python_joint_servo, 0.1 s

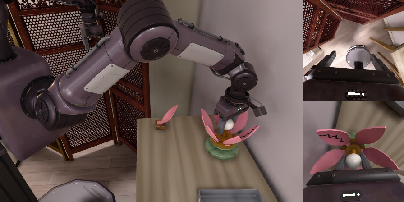R joints -22 139 -14 86 -42 50 -135, 451 -541 100, 3 7 -100, -93 37 0, 41. L joints 150 22 -131 95 -75 52 150, 479 147 237, 0 0 -100, 0 -100 0, 110. Torso joints 544. Base. Camera -110 -655 577, 65 51 -57, 60 -80 -3
right.servo_j([-0.388, 2.418, -0.253, 1.508, -0.732, 0.865, -2.361])
right.gripper.move(0.041)
left.servo_j([2.611, 0.378, -2.283, 1.663, -1.302, 0.909, 2.625])
left.gripper.move(0.110)
torso.move(0.544)
base.move(0.000, 0.000, 0.000)

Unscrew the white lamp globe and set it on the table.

right.servo_j([-0.421, 2.483, -0.309, 1.511, -0.624, 0.914, -2.707])
right.gripper.move(0.037)
base.move(0.000, 0.000, -0.001)
